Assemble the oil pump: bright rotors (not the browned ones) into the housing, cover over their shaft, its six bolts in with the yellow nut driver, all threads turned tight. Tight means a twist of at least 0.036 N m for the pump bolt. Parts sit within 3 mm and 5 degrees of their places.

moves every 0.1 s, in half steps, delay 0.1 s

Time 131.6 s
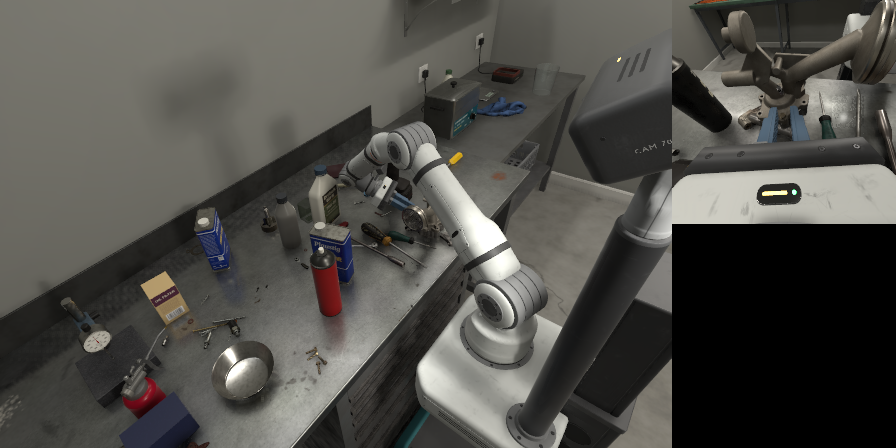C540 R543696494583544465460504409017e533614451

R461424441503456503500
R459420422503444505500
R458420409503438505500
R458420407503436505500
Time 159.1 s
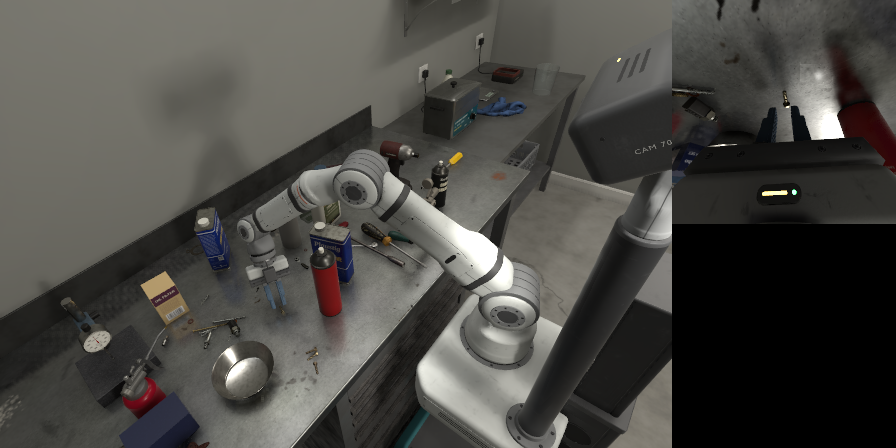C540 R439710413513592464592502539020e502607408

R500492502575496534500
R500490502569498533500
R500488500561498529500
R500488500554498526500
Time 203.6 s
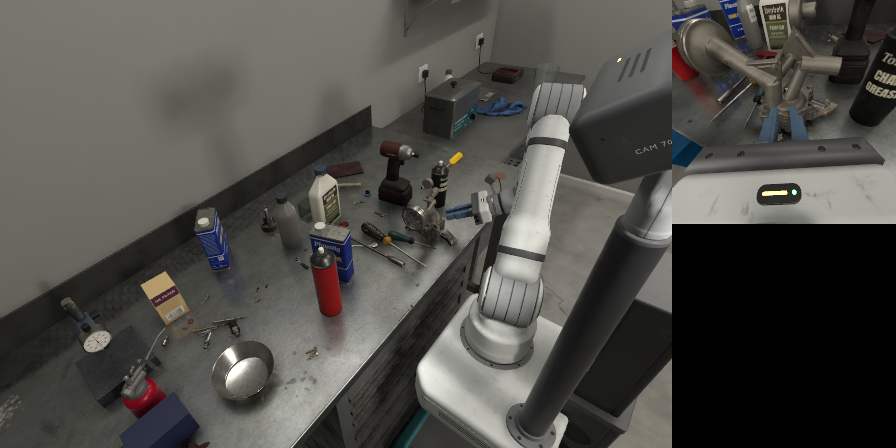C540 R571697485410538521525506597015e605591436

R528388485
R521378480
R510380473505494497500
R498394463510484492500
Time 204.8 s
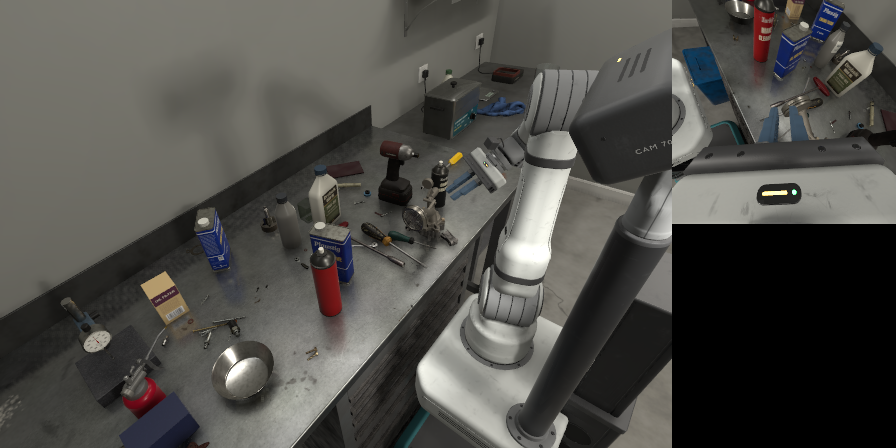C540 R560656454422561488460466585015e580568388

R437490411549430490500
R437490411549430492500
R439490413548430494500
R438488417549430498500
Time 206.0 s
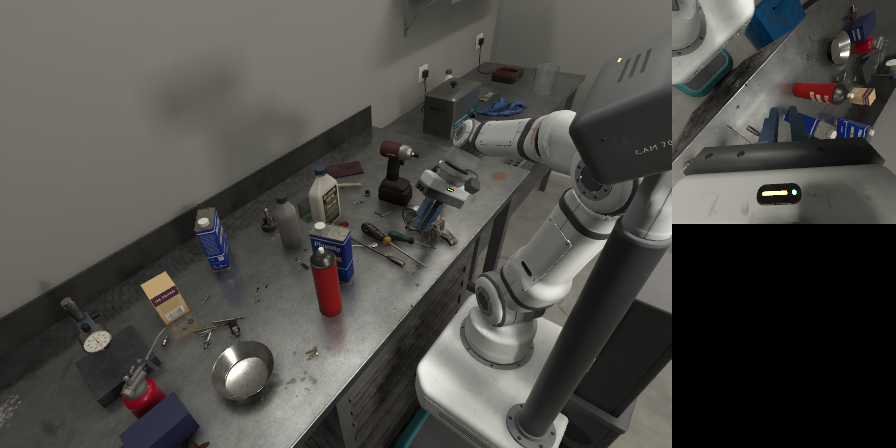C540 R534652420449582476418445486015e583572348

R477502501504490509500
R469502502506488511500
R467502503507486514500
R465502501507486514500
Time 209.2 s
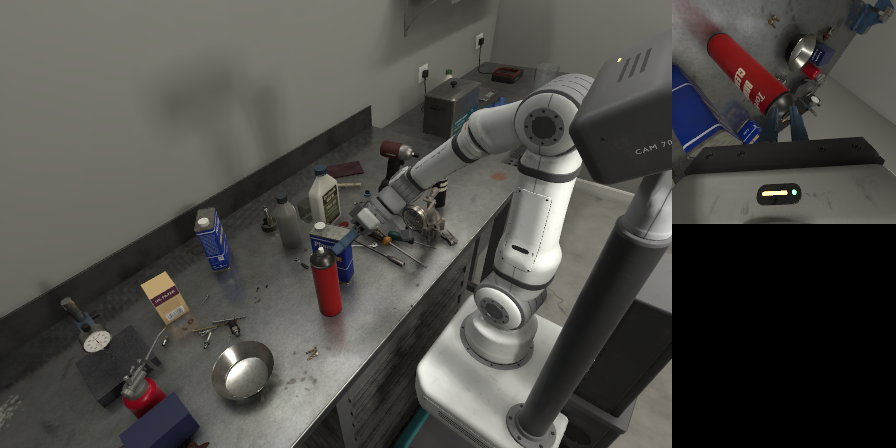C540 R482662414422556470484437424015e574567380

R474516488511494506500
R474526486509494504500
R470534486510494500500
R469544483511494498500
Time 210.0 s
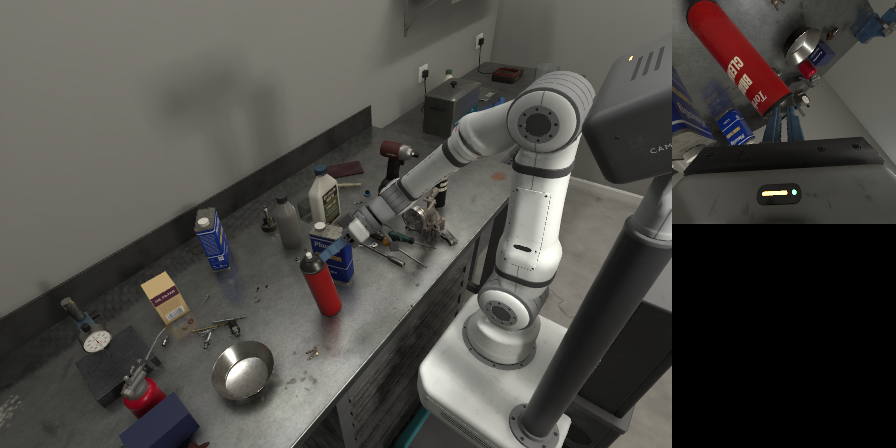C540 R474662410418551473497449414007e570567383

R496508509495502493497
hold
R497510497
R496506499
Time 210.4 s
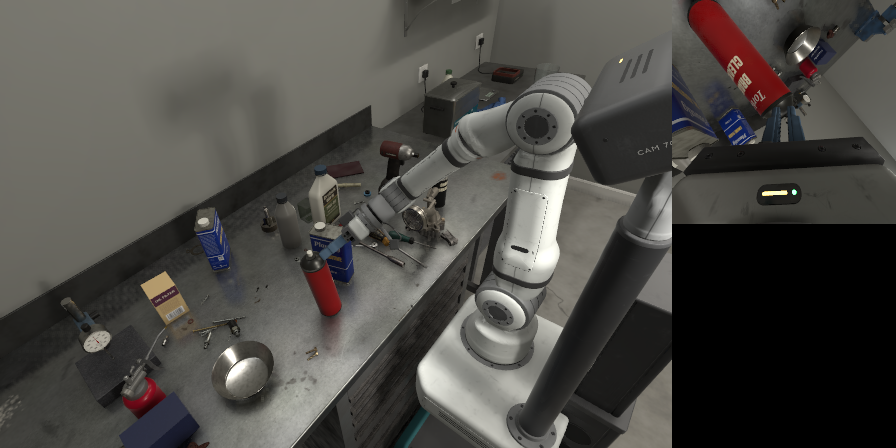C540 R475662411419551473495447415009e572567382

R500504500498500498500
R500502500
R500500500
hold
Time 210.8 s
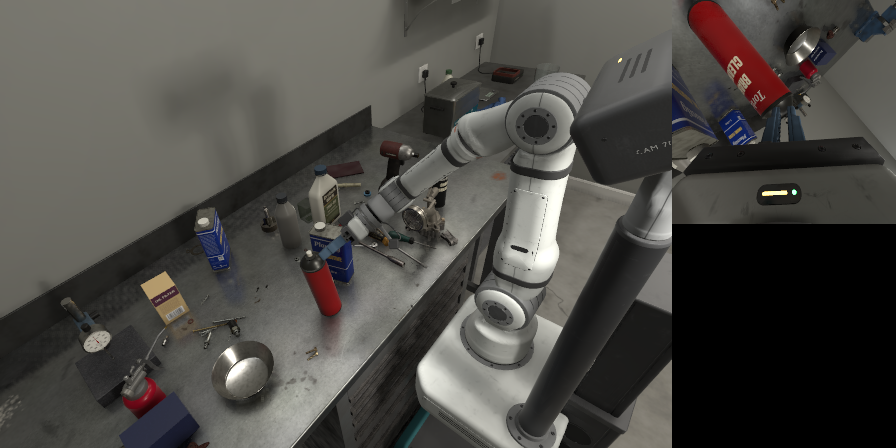C540 R475662411419552473495447415010e572567382

hold
R502498500
R505498503
R509498504
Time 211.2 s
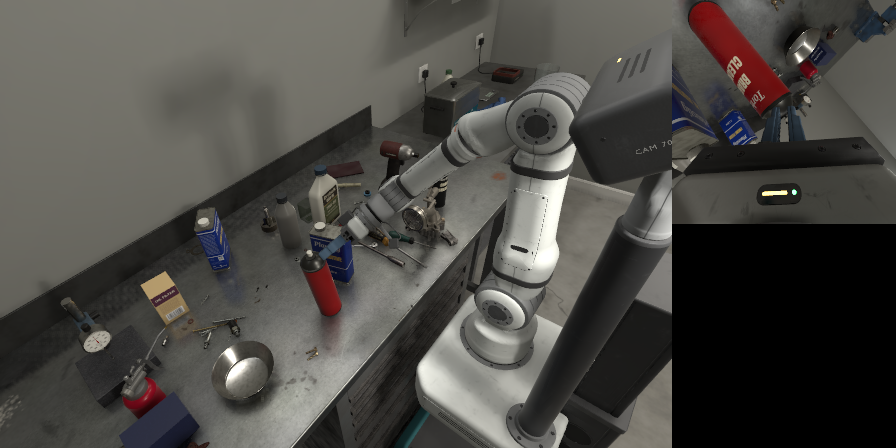C540 R475662411419552472494447415010e572567382

R511498504
R511498504
R509498506
R509498506
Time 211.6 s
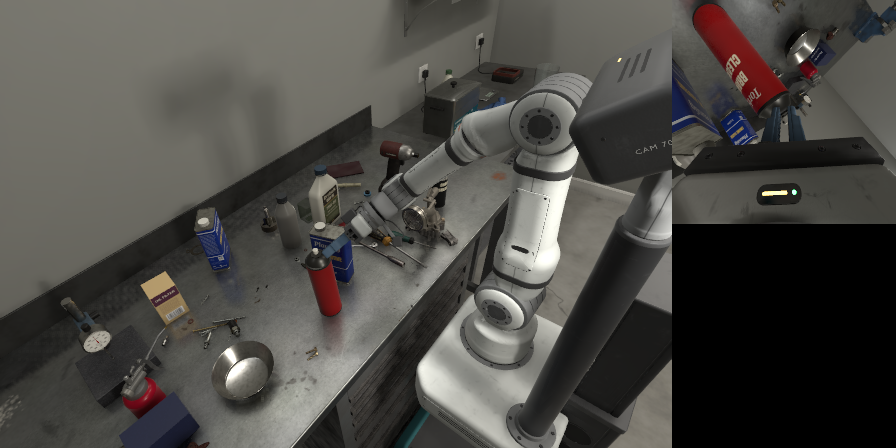C540 R477661413419552473494447415010e573567381

R509498506
R511498504
R511498504
R509498506
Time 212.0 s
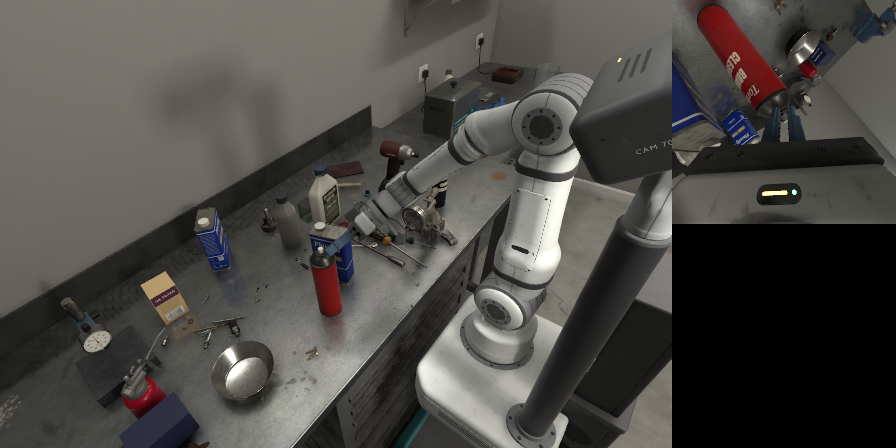C540 R479661413419552472495447415010e574567380

R511496506
R511492506
R513484505
R513472507
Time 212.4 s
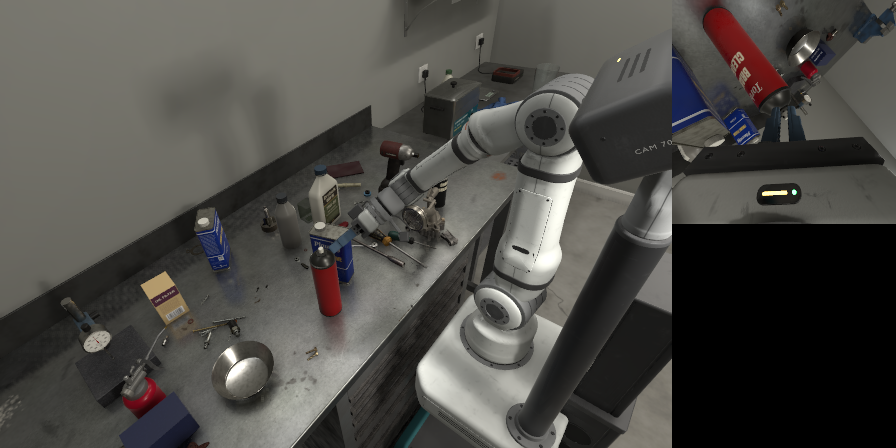C540 R481660415419552472495447415010e575567379

R516464510
R516458510
R515462507
R511470506
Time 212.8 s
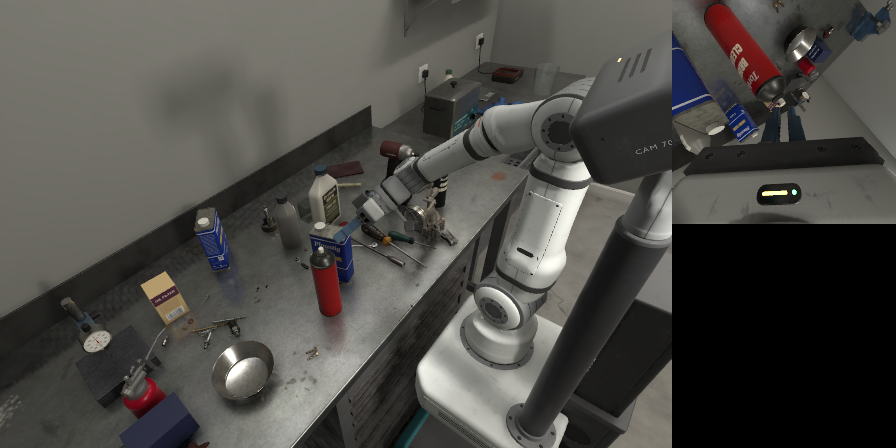C540 R484652416419552473494447415010e579567374

R505482503
hold
R500500500
hold
hold
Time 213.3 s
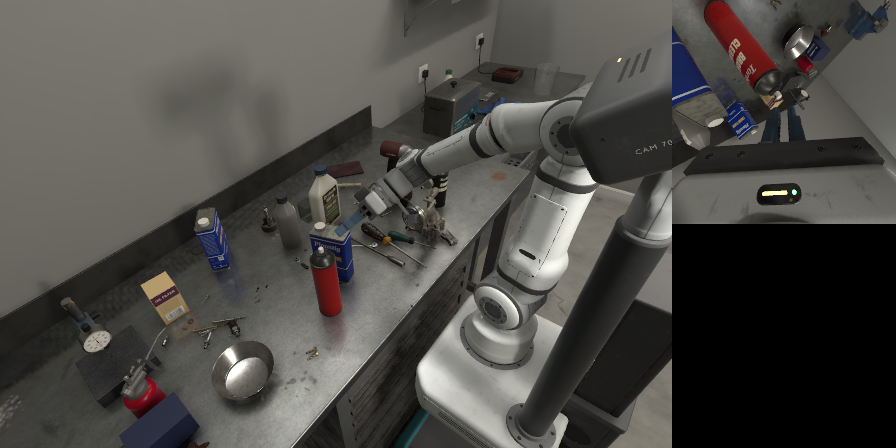C540 R486649417419552472494447415010e581567372

R500500498500500500506
R497496487
R492492472500498498500
R488490450508494493500
R484492431515488487500
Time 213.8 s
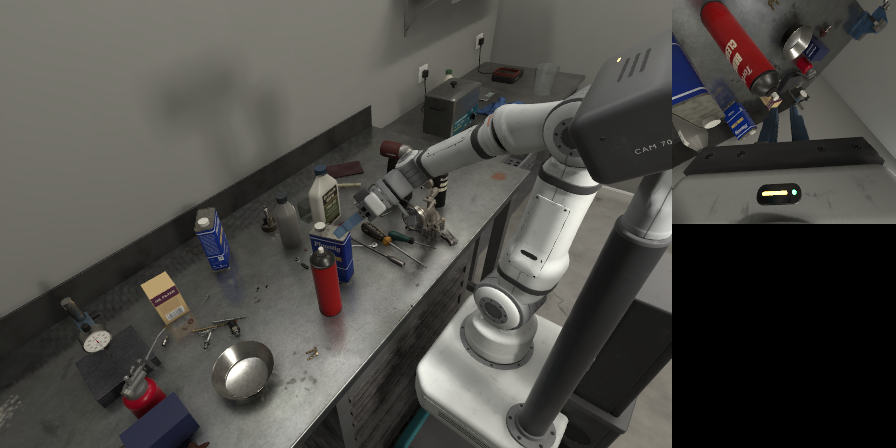C540 R485649414420553472495447415016e583567370

R485500415525478477500
R486510411535470469500
R489518416543462462500
R492524423548458459500
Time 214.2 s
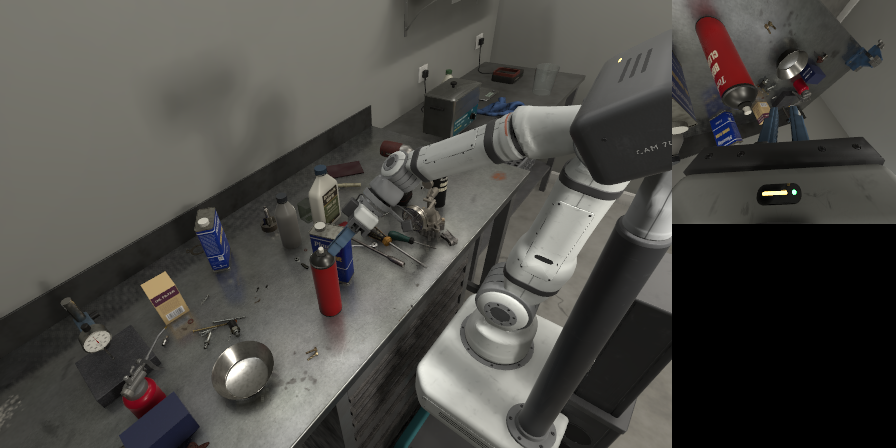C540 R481649397436572473502466406016e592569369

R494530431548460459500
R492538439545462461500
R488556452538470467500
R482578468528478475500
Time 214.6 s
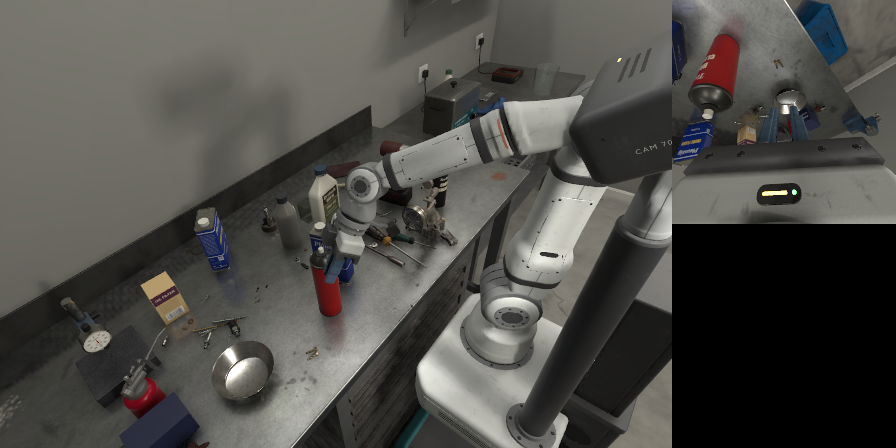C540 R480654384462591483520490402016e587568375

R478604487515486487500
R476620499506494493500
R474632507
R472634508500500500500
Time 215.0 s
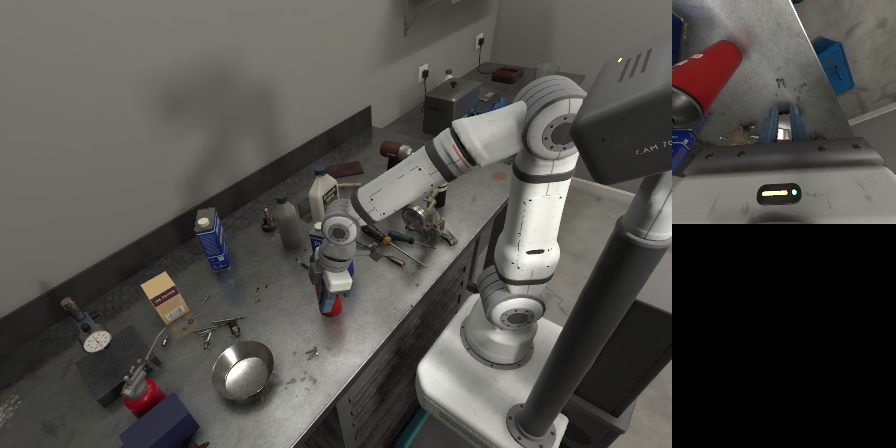C540 R475674380475596492530500405016e569567378

R476626509
R479614510
R486592507
R491570506
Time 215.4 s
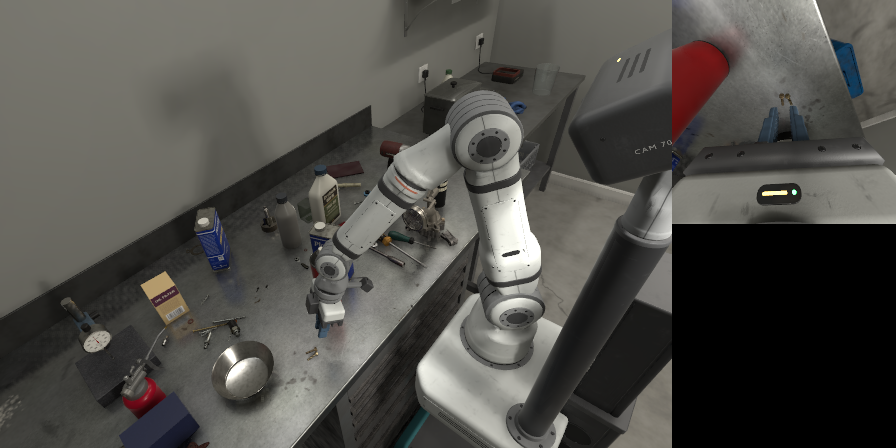C540 R470700381475597492530500405016e545572380

R497544503
R500524502
R500508500
R500502498
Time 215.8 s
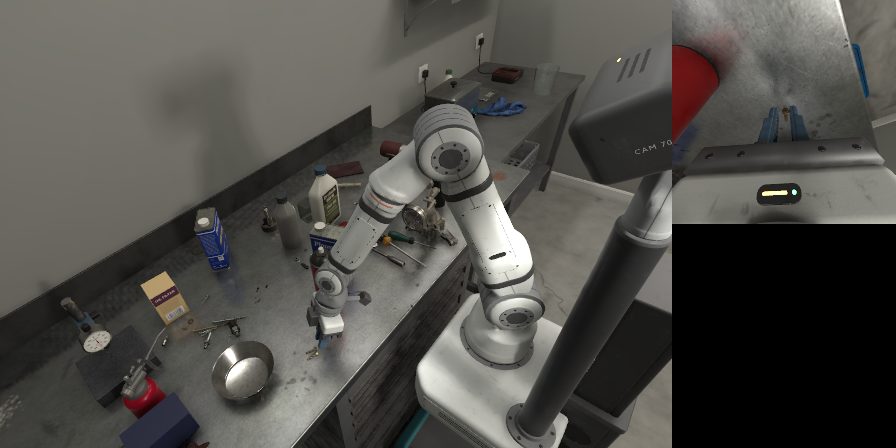C540 R469710382475597492530500405016e535576382

hold
hold
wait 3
R502510500
R504520501
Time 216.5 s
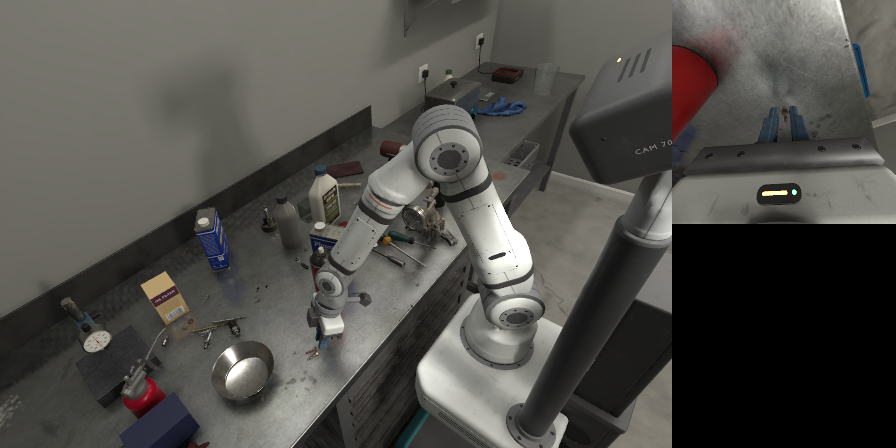C540 R469711382475597492530500405016e535576382

R502524500
R498520500
R493514496
R487506495
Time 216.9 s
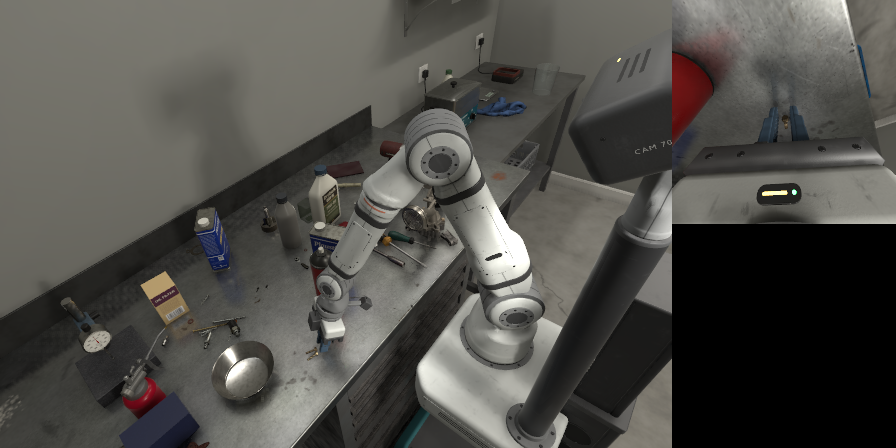C540 R469715382475597492530500405016e532578382

R483500494
R483500494
R483500494
R485500495
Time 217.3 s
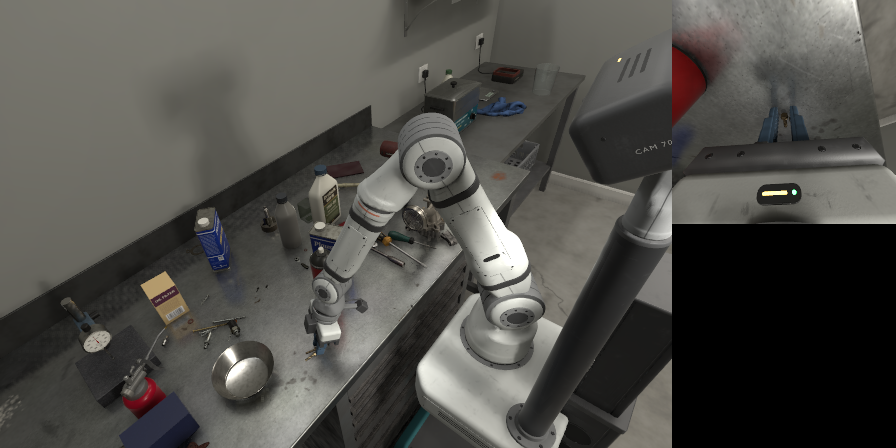C540 R466716381475597492530500405016e529579381

hold
R497498497
hold
R498498500500500500484
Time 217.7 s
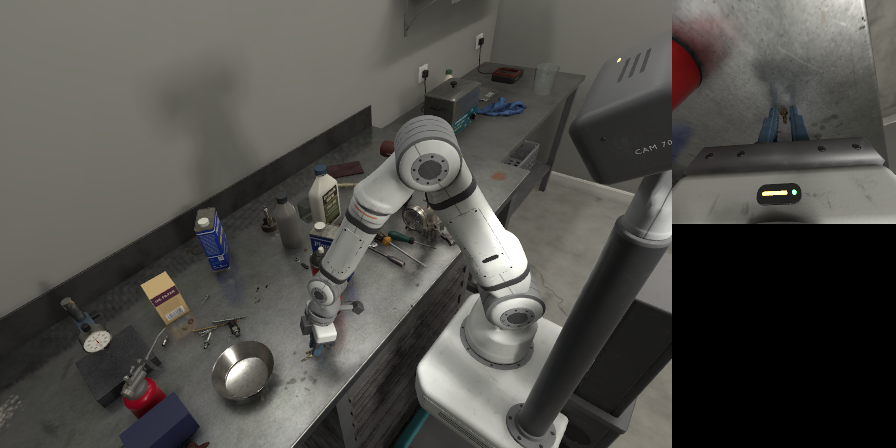C540 R464716380475597492530500405016e528579381

R500500500
hold
hold
hold
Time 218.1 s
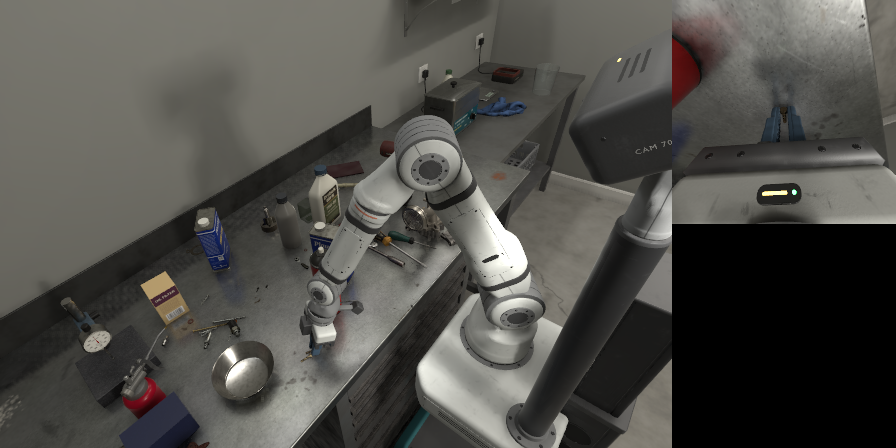C540 R464716380475597492530500405010e528579381

hold
R500492500
R500482498
R503464486
R509448469
R514430446498502500500
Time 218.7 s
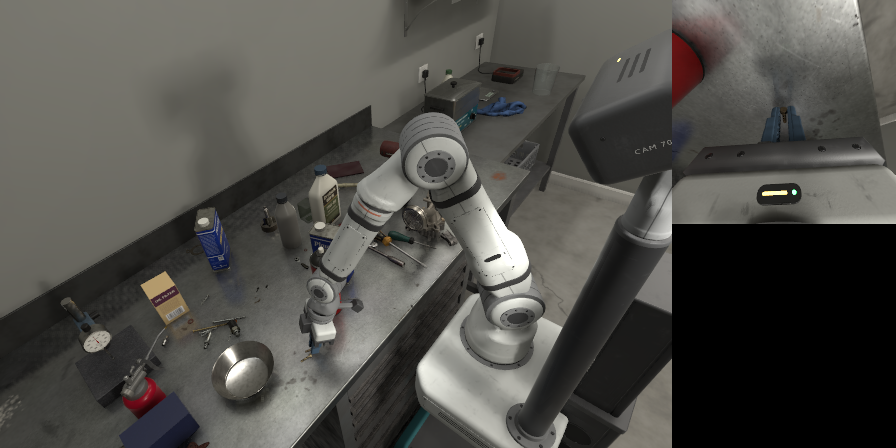C540 R464712379475597492530500405010e531578380

R518418426
R521412410498504498500
R523410401498504498500
R525412401498506498500
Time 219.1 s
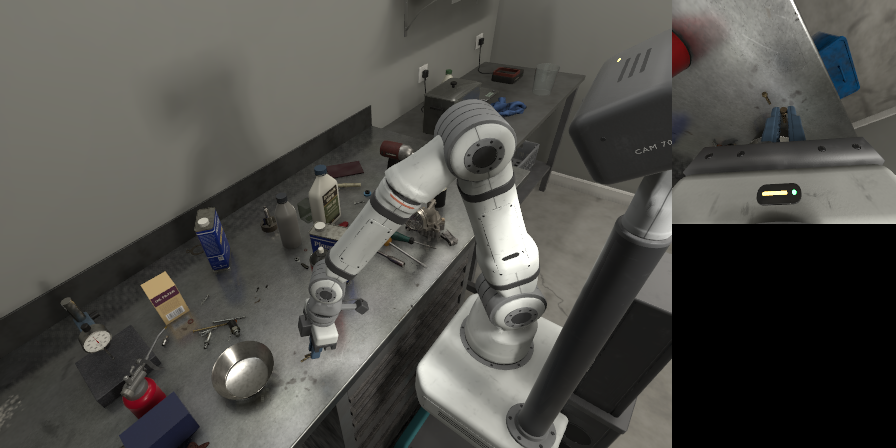C540 R467697366475597492529500404010e546572375

R529418412497508497500
R539434443495518493500
R553452483493530486500
R567474533492544480500
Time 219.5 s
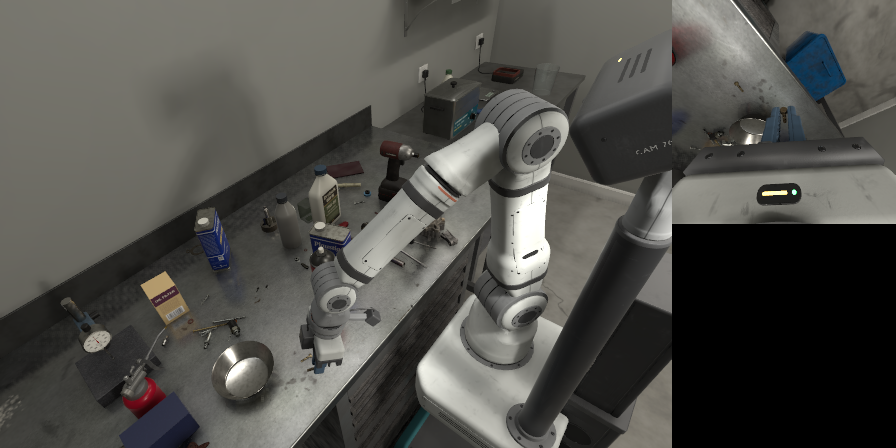C540 R473680349477597493522498402010e560568373

R579492572489556475500
R586504596488564471500
R590508605486566470500
R590510607483568472500
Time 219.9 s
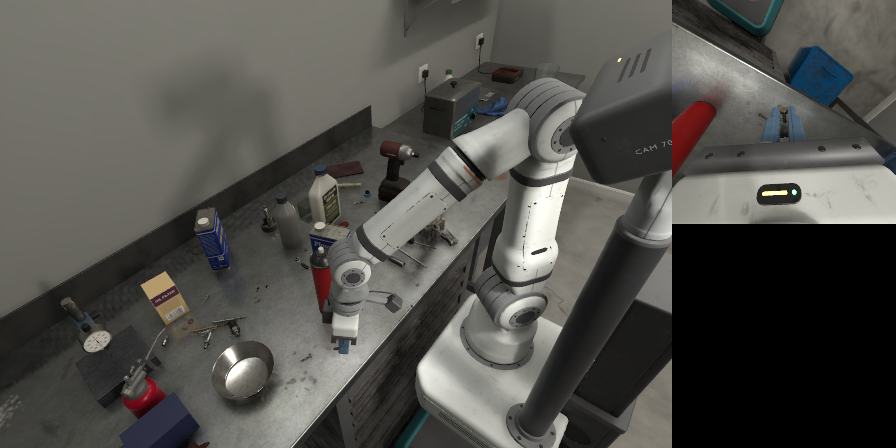C540 R488677360489599491485490402010e571567377

R588510607483566474500
R587508602481564475500
R583508599480562477500
R578508594480560479500
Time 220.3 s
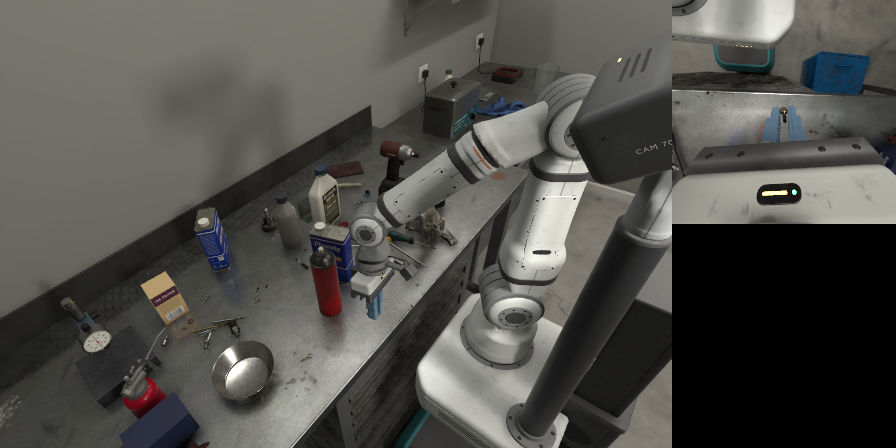C540 R506679381501598480441484421010e580567377

R575508591479558483500
R571508589479556485500
R569506588476554487500
R567506588476554489500
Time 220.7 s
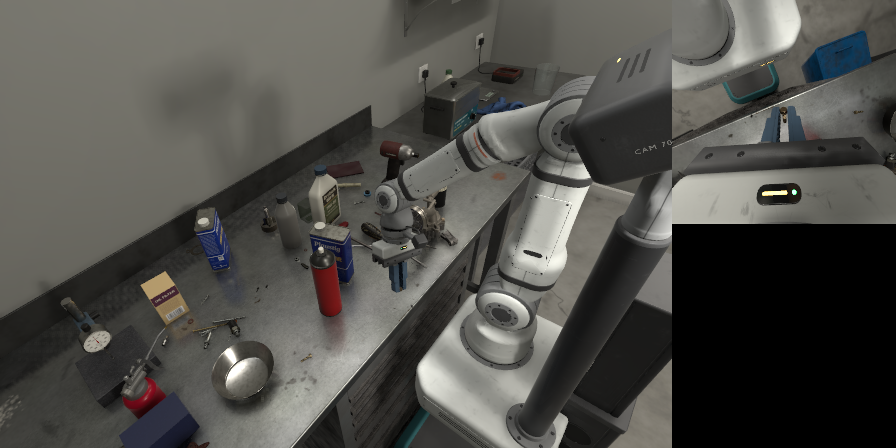C540 R522680399500593464413483454010e580567375

R567506590475554491500
R570506595473556492500
R573506599470558496500
R574506604470560498500
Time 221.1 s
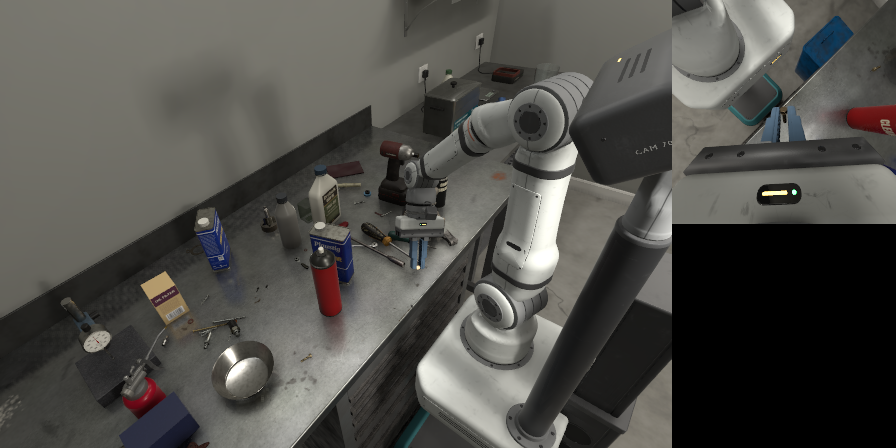C540 R536681416489586449402483493010e573567384

R576506606469560500500
R575506608471560504500
R576506612470560508500
R576506614469562510500
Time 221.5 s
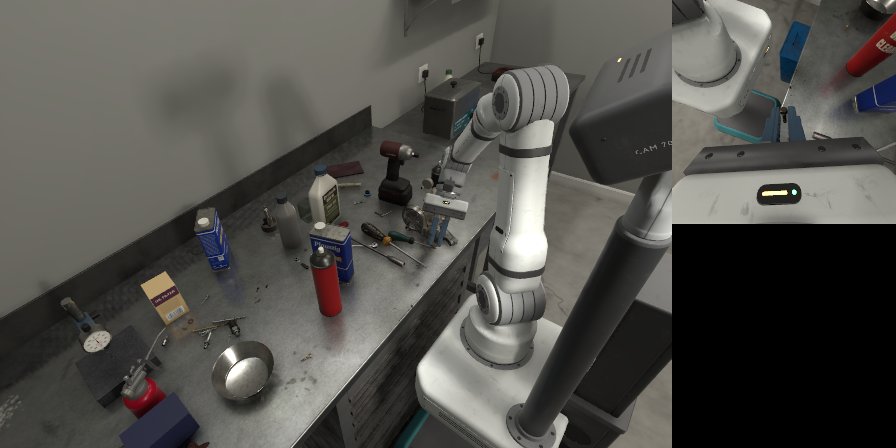C540 R553682439462572442410486542010e577573412

R576506616471562512500
R575506618472560515500
R575506618475560519500
R567510617477556520500
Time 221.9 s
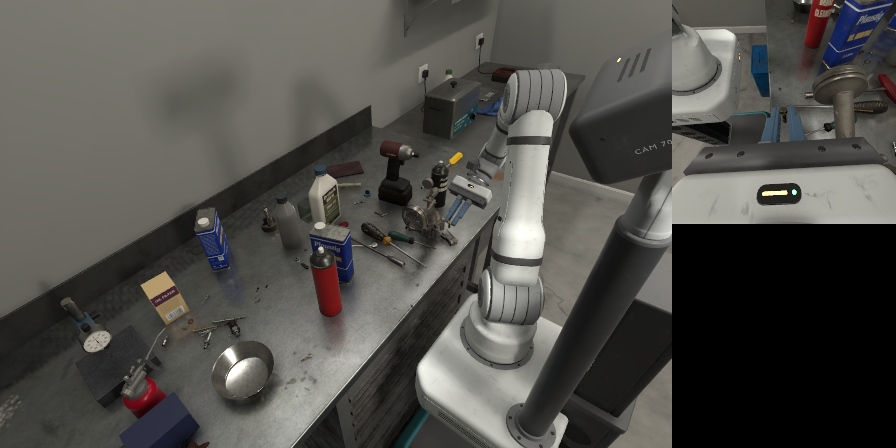C540 R568682462433555450437492577010e592584431

R553516616479552520500
R521528613484542517500
R492542607489532512500
R462552590494520507500
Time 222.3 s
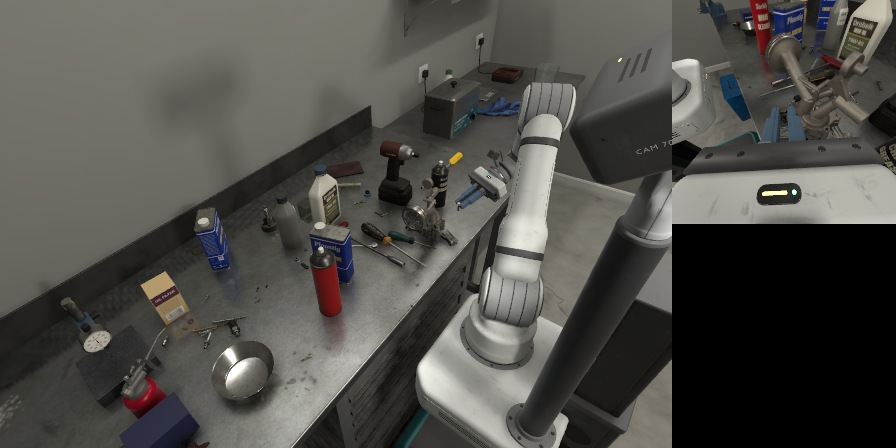C540 R577685482415541467463497593010e602593441

R448556571497512505500
R449550548497508503500
R461540531
R477524513
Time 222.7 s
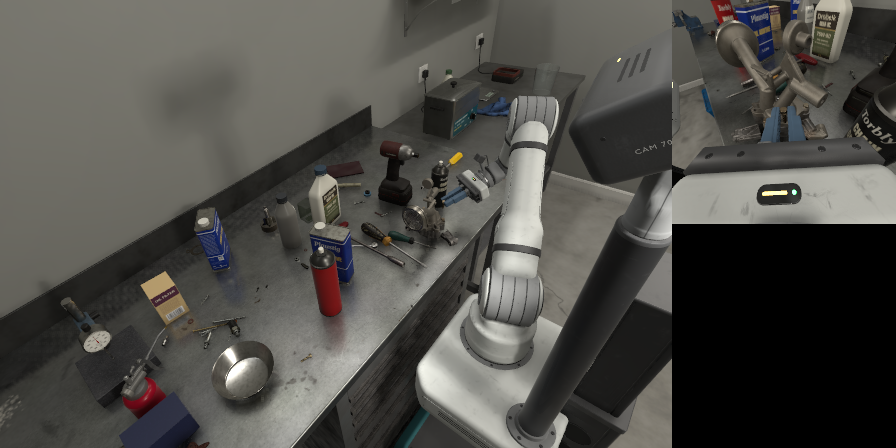C540 R568695496410536474472499596010e601604452

R487514503
hold
hold
hold
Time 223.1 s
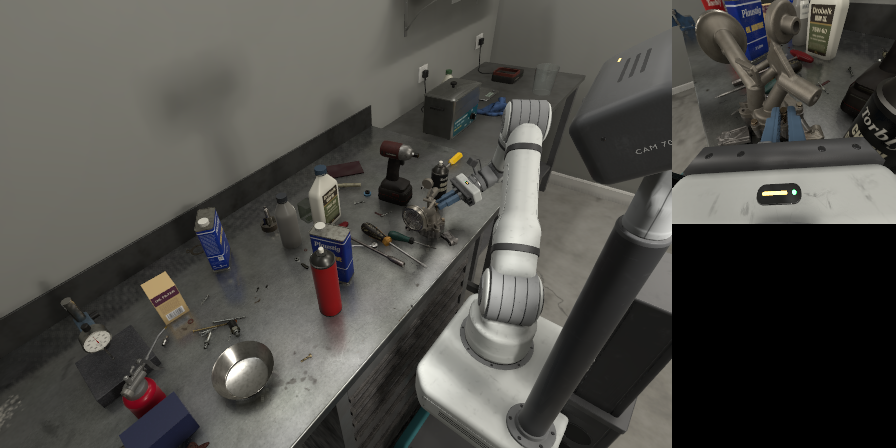C540 R565698498410536475473499596010e599606454

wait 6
R500500498
R501502496500500502500
hold
hold
R500502500
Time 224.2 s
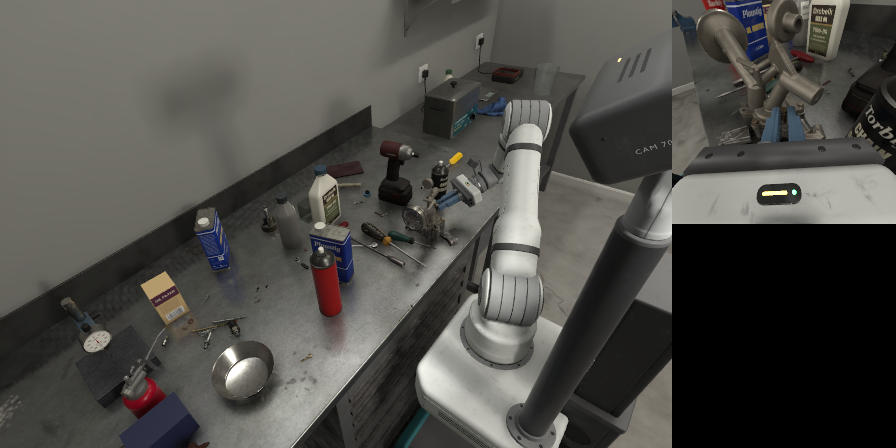C540 R565699498410535475473499596010e600607454

R500506500
R500510500
R500500500
hold
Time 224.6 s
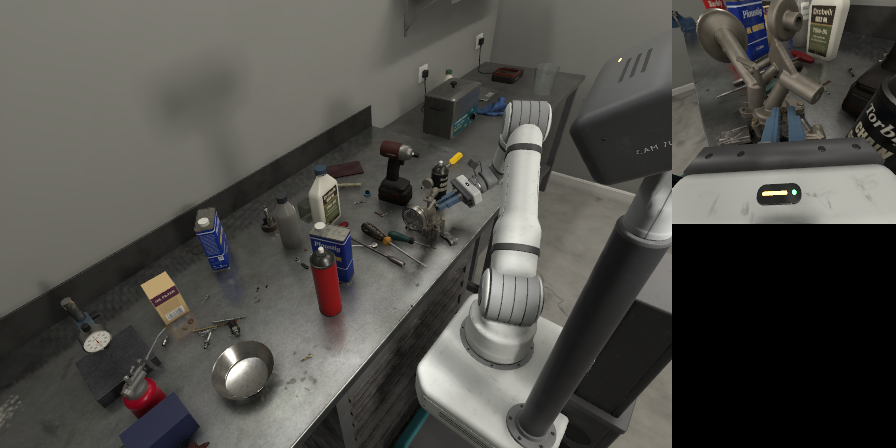C540 R565699497410535475473499596010e600607455

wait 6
R500500500
hold
R500502502
hold
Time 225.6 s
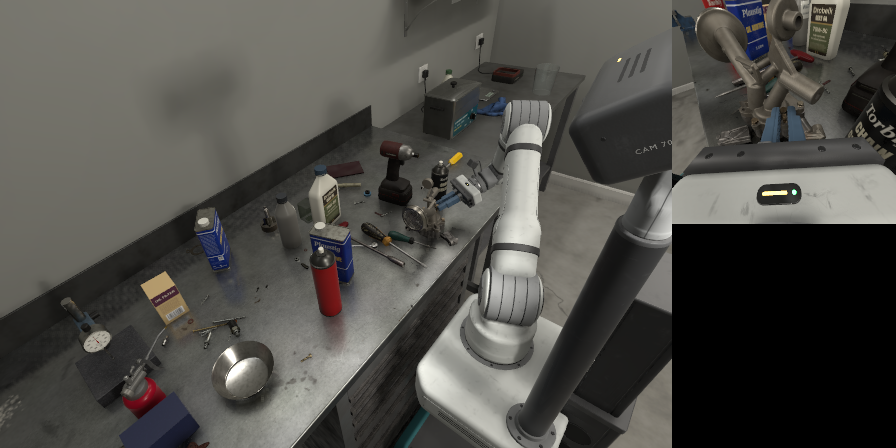C540 R565699498410536475473499596010e600607454

hold
hold
R500502500
R500504500
R500508500
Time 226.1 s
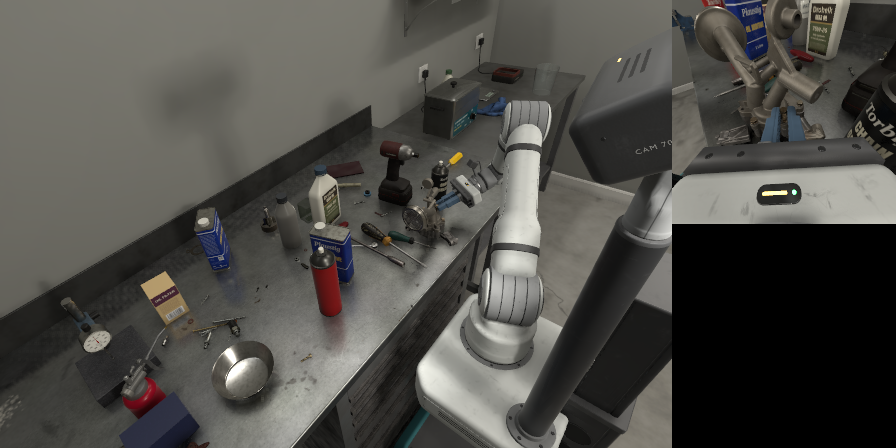C540 R565700498410536475473499596010e600607455

R500510500
R500510500
R500508500
R500506500
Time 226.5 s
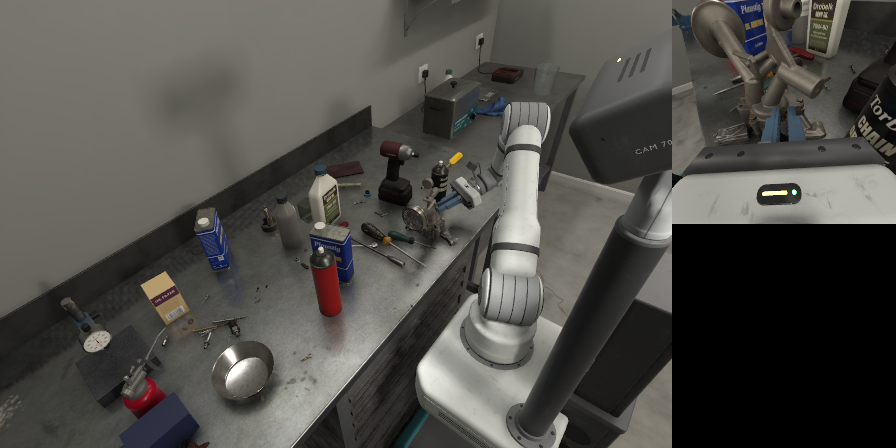C540 R565702498410535475473499596010e600608455

R500504500
hold
hold
R500500500502500500510
R500500500502500500505
